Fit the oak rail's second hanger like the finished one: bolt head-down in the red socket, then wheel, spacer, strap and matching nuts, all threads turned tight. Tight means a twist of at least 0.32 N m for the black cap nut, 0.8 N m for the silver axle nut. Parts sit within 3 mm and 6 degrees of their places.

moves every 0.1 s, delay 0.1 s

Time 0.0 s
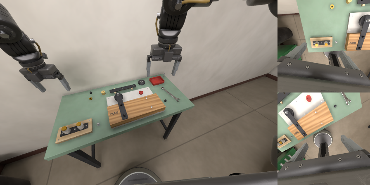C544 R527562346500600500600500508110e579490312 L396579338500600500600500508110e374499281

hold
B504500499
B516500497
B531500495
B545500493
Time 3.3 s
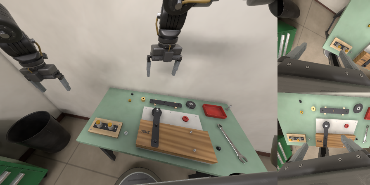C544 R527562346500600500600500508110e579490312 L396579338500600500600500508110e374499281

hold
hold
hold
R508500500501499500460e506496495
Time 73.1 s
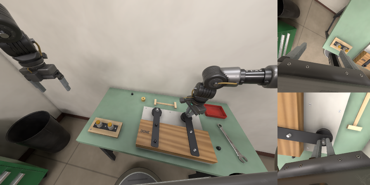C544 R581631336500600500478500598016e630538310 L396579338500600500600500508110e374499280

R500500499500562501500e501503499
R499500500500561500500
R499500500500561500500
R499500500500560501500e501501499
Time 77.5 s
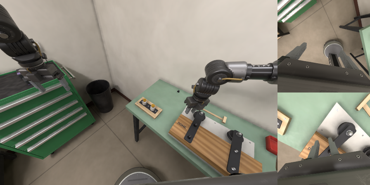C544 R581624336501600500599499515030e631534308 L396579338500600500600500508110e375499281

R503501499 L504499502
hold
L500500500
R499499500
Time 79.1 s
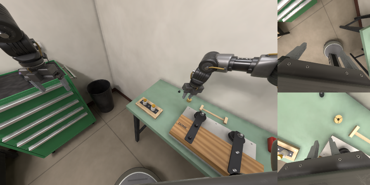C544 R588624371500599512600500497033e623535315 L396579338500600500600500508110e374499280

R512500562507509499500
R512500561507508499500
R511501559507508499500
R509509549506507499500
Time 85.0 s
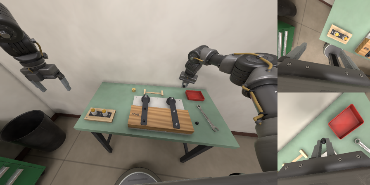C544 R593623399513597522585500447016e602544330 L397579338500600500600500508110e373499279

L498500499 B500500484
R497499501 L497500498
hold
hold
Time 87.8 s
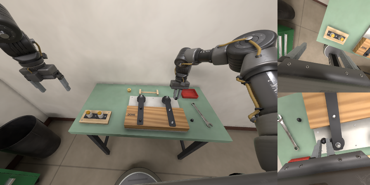C544 R568623365499597474400499502016e591529330 L396579338500600500600500508110e374499280

R487499482500444500500
R486500481500444500500
R487499482500445500500e492489498
R487500482500446500500
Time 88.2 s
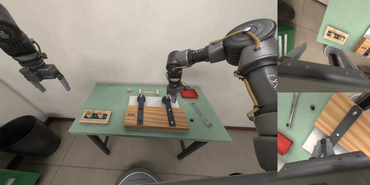C544 R562623358518597482430500428016e584522330 L396579338500600500600500508110e374499280

R487500483499445500500
R487500483499445500500e500494498
R488499484499450500500e505497498
R491499487500457500500e504496498
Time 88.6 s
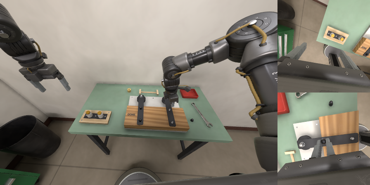C544 R556623349526596503513499401016e582519329 L396579338500600500600500508110e374499280

R494500492500472500500e502495498
R498501497500487500500e501498499
R500503499
R500504500
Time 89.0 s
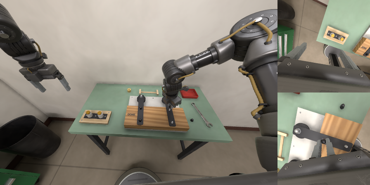C544 R554623347524596512546500411016e583518329 L396579338500600500600500508110e374499281

R500507500
R500508500500500500500
hold
R500502500
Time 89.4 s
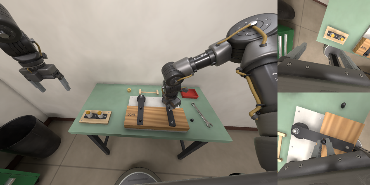C544 R554626346524596512546499411016e583520329 L396579338500600500600500508110e374499280

hold
hold
R500502500
R500504500
R500507500500499501500
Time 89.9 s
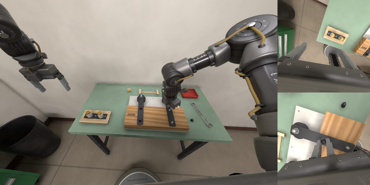C544 R554627347524596512546499411016e583520330 L396579338500600500600500508110e374499280

R500508499e504511503
R501507499
R501504500500504500500
R501501500500524500500
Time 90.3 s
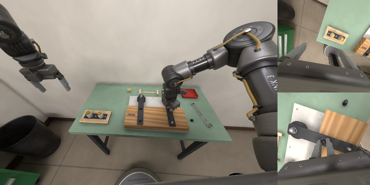C544 R553630346523597512547500412016e584524331 L396579338500600500600500508110e374499280

R501501500500545500500
R501501500500556500500
R501501500500558500500
R501501500500558500500
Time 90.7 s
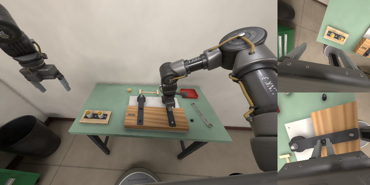C544 R554630346525597496486500401016e583527332 L396579338500600500600500508110e374499280

R501501499500559500500
R501501499500559500500e518511498
R501501499499558500500
R501501498499559500500e527511494
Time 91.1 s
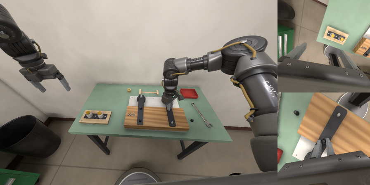C544 R554630347513597478416499445016e588533332 L396579338500600500600500508110e374499280

R500501498500559500500
R500501498500559500500
R500501498499559500500
R500501498499558500500
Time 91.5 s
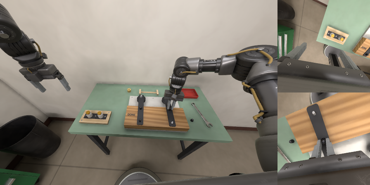C544 R554630347492597476404499527016e601538329 L396579338500600500600500508110e374499280

R499501498499558500500e537515482
R499502498499558500500
R499502499499558500500
R499502499499559500500
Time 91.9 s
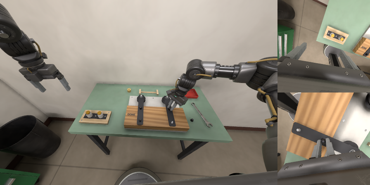C544 R554630347477597489456499590016e616544322 L396579338500600500600500508110e374499280

R499502499500559500500e516507488
R499502499500559500500
R499502499499559501500
R499502500499559501500
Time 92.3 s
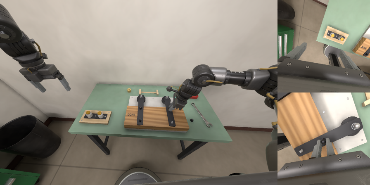C544 R554630347477597511538499592016e624548317 L396579338500600500600500508110e374499281

R499502500499554501500e485499511
R499501500500534500500
R499501500500513500500
hold
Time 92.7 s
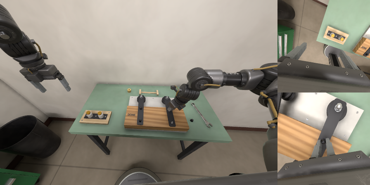C544 R554631346487597522585499553016e620548319 L396580338500600500600500508110e374499281

hold
R499501500500500501511
hold
hold
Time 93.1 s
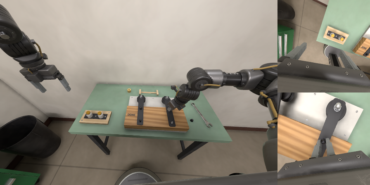C544 R554631347487597523585499552016e620548320 L396579338500600500600500508110e374499281

hold
R500500500500496500500
R500500500499476499500
R500500500498454498500
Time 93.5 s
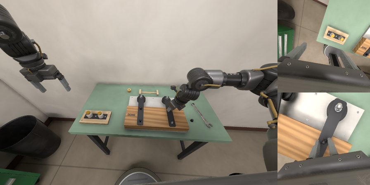C544 R554631346485597521582500558027e621549319 L396580338500600500600500508110e374499281

R500500500498442498500e503496497
R500500500499439498500
R500500500500440497500
R500500500500440497500
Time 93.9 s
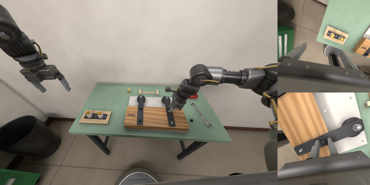C544 R553631346478597505524500597027e622548318 L396580338500600500600500508110e373499281

R500499500501440497500e479488513
R500500500502440497500
R500500500502440498500
R500499500502439498500e474484513
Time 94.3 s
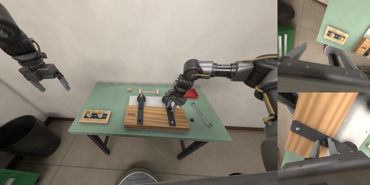C544 R554630346485598490442500581027e614543323 L396578338500600500600500508110e374498280

R500500499503440499500
R500499500504440499500
R500500500504440500500
R500500500503440500500e483486505
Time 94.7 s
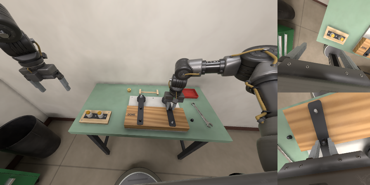C544 R554630346498599486400499507027e604538328 L396579338500600500600500508110e374499280

R501501500503441501500
R501500500503440502500
R500500499502440503500
R500499500501440503500e498490498
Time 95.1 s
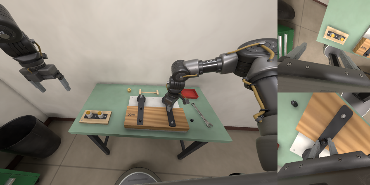C544 R554631346506600494438500421027e599533329 L396579338500600500600500508110e374499280

R500500500501440503500
R500500500501440503500
R501500499500440503500
R501500500499440503500e505494496
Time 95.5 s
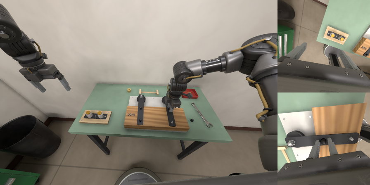C544 R554631346504600501521500402027e600530328 L396579338500600500600500508110e374499280

R501500500498440503500
R500500500498443502482
R500500500499465501500
R499500500499486500500
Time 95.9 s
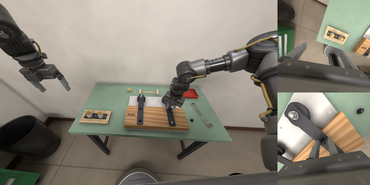C544 R554631346500600500586500448021e601528326 L396579338500600500600500508110e374499280

hold
R501500499500504500500
R500500499500524500500
R500500499500547500500e503504500
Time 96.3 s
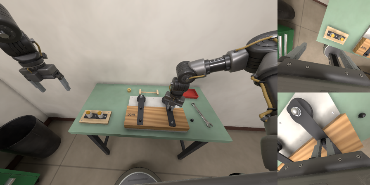C544 R554631346500600500585500448016e602528326 L396579338500600500600500508110e374499280

R500500499500559500500
R500500499500561500500
R500500499500561500500
R500500499500561500500e503505500
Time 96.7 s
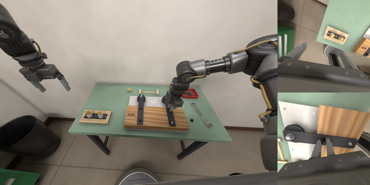C544 R554631346500600500531500405016e603530326 L396579338500600500600500508110e374499280

R500500499500561500500
R500500499500561500500
R500500499500561500500
R500500499500560500500e503505500
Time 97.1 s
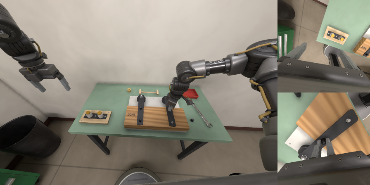C544 R554630346500600500436500423016e604533326 L396579338500600500600500508110e374499280

R501500499500560500500
R501500499500561500500
R501500499500561500500
R501500499500560500500e502505500
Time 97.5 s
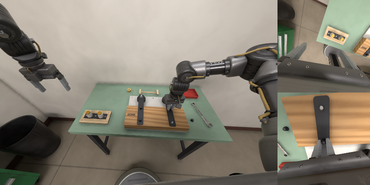C544 R554631346500600500401500488016e606536326 L396579338500600500600500508110e374499280

R501500499500561500500
R501500499500560500500e501502500
R501500499500560500500e498495500
R501500499500560500500
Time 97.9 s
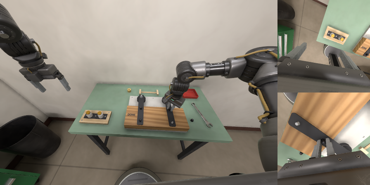C544 R554631346500600500427500569016e606538326 L396579338500600500600500508110e374499280

R501500499500561500500
R501500499500562500500e501504500
R501500499500560500500e498494500
R501500499500560500500
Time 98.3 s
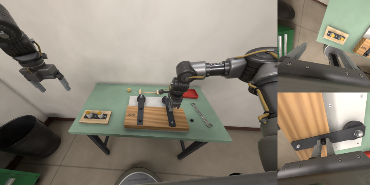C544 R554631346500600500507500600016e606538326 L396579338500600500600500508110e374499280

R501500499500561500500e499500500
R501500499499561500500
R501500499499561500500
R501500499500557500511
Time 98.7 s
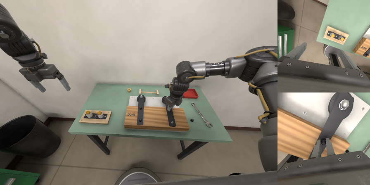C544 R554631346500600500586500550016e606538326 L396579338500600500600500508110e374499280

R501500499500537500500
R500500499500515500500
hold
hold
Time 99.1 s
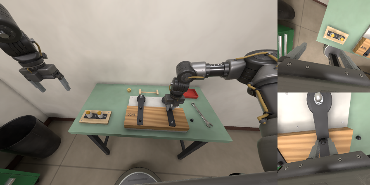C544 R554631346500600500600500508027e607540327 L396579338500600500600500508110e374499281

hold
hold
hold
R501499500500475500500e498495500
R500499500500451500500
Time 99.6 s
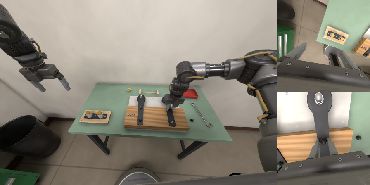C544 R554631346500600500599500512027e607540327 L396579338500600500600500508110e374499280

R500500500500441500500e497491500
R500501499500440500500
R500499500500439500500
R500499500500440500500e497493500
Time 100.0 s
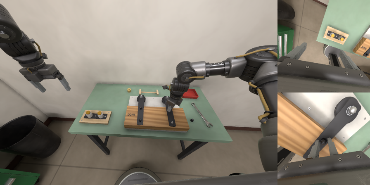C544 R554631346500600500557500582027e606537327 L396579338500600500600500508110e374499280

R500500500500440500500
R500500500500440500500
R500500500500439500500e497493500
R501500500500440500500
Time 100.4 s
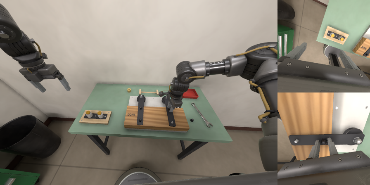C544 R554631346500600500484500599027e605535327 L396579338500600500600500508110e374499280

R500500500500440500500
R500500500500439500500e496492500
R500499500500440500500
R500499499500439500500
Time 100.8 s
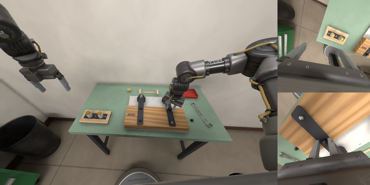C544 R554631346500600500409500542027e603532327 L396579338500600500600500508110e374499280

R500500499500440500500e498491499
R500500500500439501500
R500500500500440500500e500500500
R500500500500440500500
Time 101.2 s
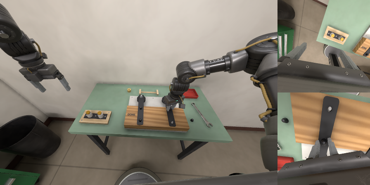C544 R554631346500600500410500457027e602529326 L396579338500600500600500508110e374499280

R500500500500440500500
R500500500500440500500
R500500500500440500500e502501500
R500500500500440500500
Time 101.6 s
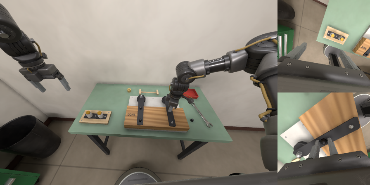C544 R554631346500600500475500403027e601528327 L396579338500600500600500508110e374499280

R501500500500440500500
R500500500500444500482
R500499500500464500500
R499499500500486500500
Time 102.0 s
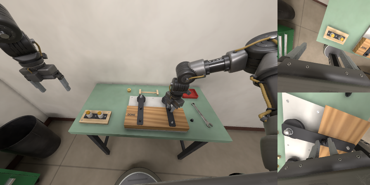C544 R554631346500600500553500415020e601528326 L396579338500600500600500508110e374499280

hold
R500500499500504500500
R500500499500524501500
R500500499500547500500
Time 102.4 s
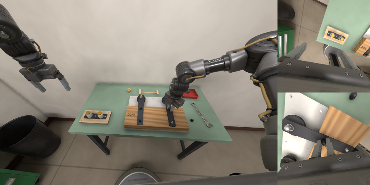C544 R554631346500600500556500417016e601528327 L396579338500600500600500508110e374499280

R500500499500558500500
R500500499500561500500
R500500499500561500500e504506500
R500500499500560500500
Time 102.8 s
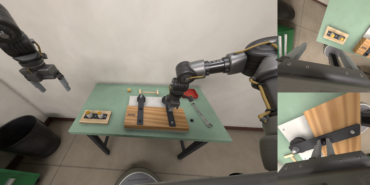C544 R554631346500600500473500404016e603531327 L396579338500600500600500508110e374499280

R500500499500560500500
R500500499500560500500e503506500
R500500499500561500500
R500500499500561500500
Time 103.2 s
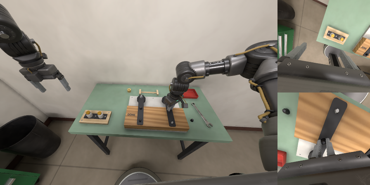C544 R554631346500600500409500458016e604534327 L396579338500600500600500508110e374499280

R500500499500560500500
R501500499500560500500e501506500
R501500499500561500500
R501500499500560500500
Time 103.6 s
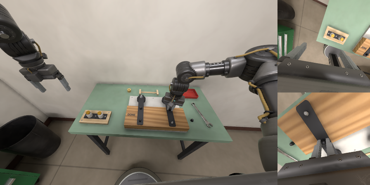C544 R554631346500600500406500533016e606537326 L396579338500600500600500508110e374499280

R501500499500560500500e500503500
R501500499500560500500e497494500
R501500499500560500500
R501500499500561500500e500501500
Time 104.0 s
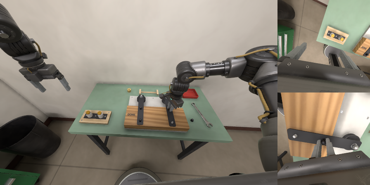C544 R554631346500600500474500597016e606537327 L396579338500600500600500508110e374499280

R501500499500561500500
R501500499500560500500e500499500
R501500499499560500500e498495500
R501500499499561500500
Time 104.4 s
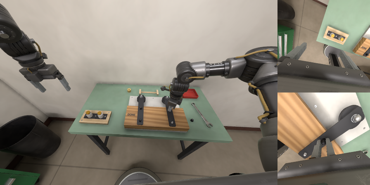C544 R554631346500600500558500582016e606538326 L396579338500600500600500508110e374499280

R501500499499560500500
R501500499499556500511e501504500
R501500499500536500500
hold
